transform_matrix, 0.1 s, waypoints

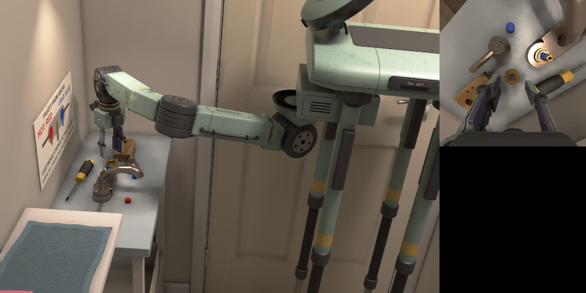R 781 -95 63, 1 0 -100, 56 83 0, 48. Camera 331 1394 954, 6 -87 -49, -99 -10 6
matrix: -0.831 0.557 0.009 0.781 0.557 0.831 -0.002 -0.095 -0.008 0.003 -1.000 0.063; gripper: 0.048

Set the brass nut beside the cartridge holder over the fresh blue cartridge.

matrix: -0.830 0.558 0.008 0.781 0.558 0.830 -0.002 -0.096 -0.008 0.003 -1.000 0.022
